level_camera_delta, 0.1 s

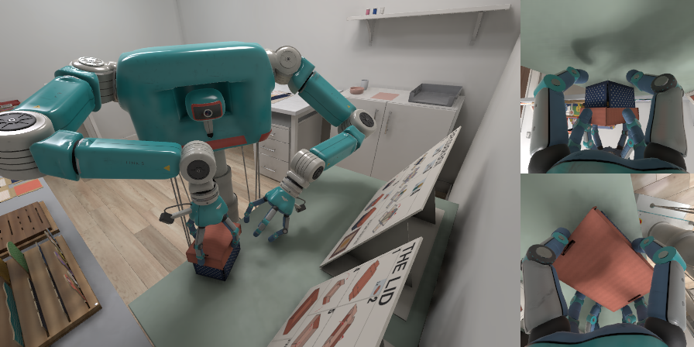R -135 430 412, 0 100 -1, 30 1 95, 114, tips 0 -64 123, 48 0 123, 0 64 123, -50 0 123. L -27 464 476, -63 70 -33, 77 50 -40, 67, tips 0 40 123, 40 0 123, 0 -40 123, -40 0 123. Base. Camera 508, -3 52 85, 100 5 0

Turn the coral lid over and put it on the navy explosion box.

R500502500500500500485t499507502i496501500m498488502r508501500 L500500500500500500501t500499500i500500500m500500500r500500500 B500500500
